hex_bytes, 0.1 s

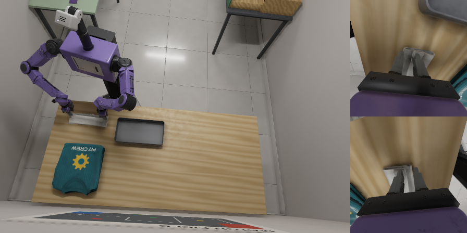R -675 1635 661, 0 99 -11, 4 11 99, 28. L -403 1636 636, -1 99 -11, -4 -11 -99, 28. Base. Camera 2479, 9 92 37, 100 -10 0

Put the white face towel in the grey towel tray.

7FF85C7E87A980B7FEB3E7FB79F7F4847810802B2A800800800
